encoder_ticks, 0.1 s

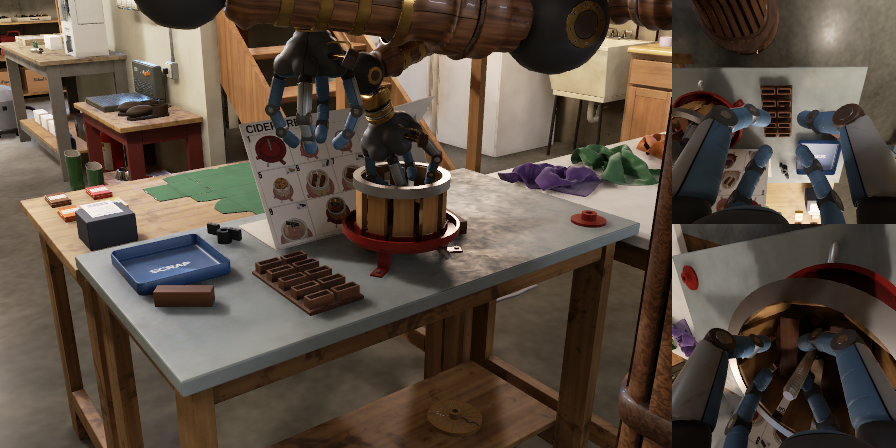R joints 10 91 -108 97 89 -100 46, 588 -21 156, -3 -46 -89, 75 57 -33, 56, tips 0 -38 179, 38 0 178, 0 38 179, -38 0 179. L joints 71 97 -82 132 101 -91 12, 497 305 327, -1 0 -100, -64 77 0, 56, tips 0 38 178, 38 0 179, 0 -38 178, -38 1 178. Torso joints 401. Camera -432 1005 605, 73 -58 -35, -63 -78 -1
2166,3088,822,3152,3066,915,2569,56,0,-38,179,38,0,178,0,38,179,-38,0,179,2858,3155,1110,3555,3193,1016,2182,56,0,38,178,38,0,179,0,-38,178,-38,1,178,401

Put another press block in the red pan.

2243,3098,892,3221,3067,980,2559,57,0,-38,179,38,0,178,0,38,179,-38,0,179,2858,3155,1111,3555,3194,1016,2182,56,0,37,178,38,0,179,0,-37,178,-38,1,178,402
